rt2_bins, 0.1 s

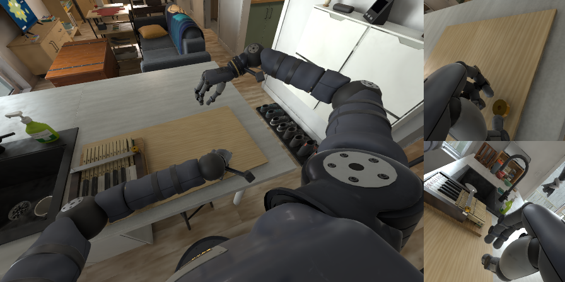R 520 -281 1132, 11 42 -90, 24 87 43, 14, tips 15 32 124, 24 61 125, 6 61 126, -10 40 66, -21 39 59. L 330 -243 937, 0 0 -100, -60 80 0, 16, tips 17 -25 106, 17 -69 108, 7 -43 74, -10 -40 66, -21 -39 60. Base. Camera 113 -42 1497, 51 -34 -79, -55 -83 0

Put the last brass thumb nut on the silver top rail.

0 128 128 128 128 128 128 217 128 128 128 128 128 128 128 128 128 128 128 128 128 128 128 128 128 125 128 128 128 211 128 128 128 128 128 128 128 128 128 128 128 128 128 128 128 128 128 128
